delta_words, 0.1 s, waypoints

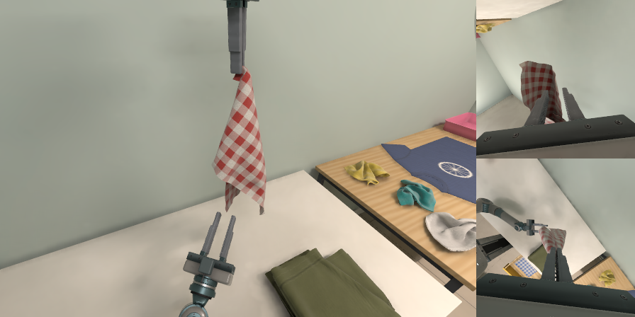R -1 97 501, 1 100 0, 39 0 92, 3. L -38 517 435, 27 -37 89, -96 1 30, 36. Base. Head -9 34. Camera 1549, 0 56 83, 100 0 0

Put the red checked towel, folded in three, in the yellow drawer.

R away 1 open 3 L right 6 up 9 away 23 ccw 1 B500500500 E500501
